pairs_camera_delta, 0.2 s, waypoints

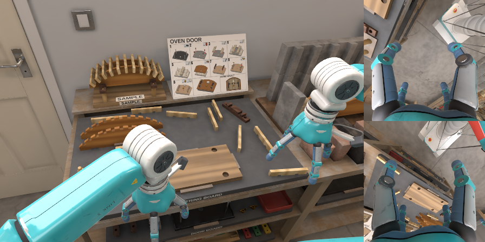R 289 86 594, -2 77 64, -100 3 -7, 126, tips 0 -73 123, 72 0 123, 0 72 123, -72 0 123. L -59 213 535, -2 77 64, 100 -3 8, 116, tips 0 64 124, 64 0 124, 0 -64 124, -64 0 124. Base. Camera 1551, 3 -77 -64

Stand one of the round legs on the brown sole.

L: position x=-19 y=-12 z=+13 rotation rx=+0.0 ry=-1.1 rz=-1.0 grip=-17 thumb thumb_x=+0 thumb_y=-8 thumb_z=+0 index index_x=-11 index_y=+0 index_z=+0 middle middle_x=+0 middle_y=+11 middle_z=+0 ring ring_x=+11 ring_y=+0 ring_z=+0
